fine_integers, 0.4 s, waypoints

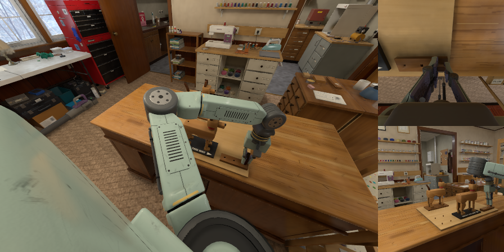R 627 -8 58, -8 -2 -100, 18 -98 1, 13. Base. Head 34 45. Camera 224 45 580, 59 39 -71, 56 -83 0
62701,-812,5821,31112,2861,-1329,1280,0,0,0,5893,7832

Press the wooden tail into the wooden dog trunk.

58236,8210,15992,29632,9826,-889,10,-4,19,0,5891,7832
